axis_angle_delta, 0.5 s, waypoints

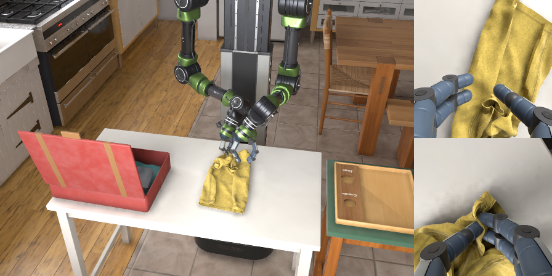R 291 -9 25, 0 0 -100, -82 58 0, 0, tips 0 -7 146, 12 4 147, -12 4 147. L 472 94 132, 18 1 -98, 33 -94 5, 25, tips 0 22 146, 12 -20 147, -12 -21 146. Base. Camera 1933 310 1232, -80 -20 -56, -24 97 -1

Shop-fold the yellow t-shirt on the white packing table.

right position: -0.2 -0.5 1.0; rotation: 0.01 -0.06 1.00 6.8; thumb: 0.0 3.2 -2.2; index: 0.0 -2.6 -1.5; middle: 0.0 -2.6 -1.5
left position: -1.5 2.3 -1.6; rotation: 0.58 -0.49 -0.66 13.9; gripper: 4.3; thumb: 0.0 0.9 0.0; index: 0.0 -0.9 0.0; middle: 0.0 -0.9 0.0
base: 0.0 0.0 0.0
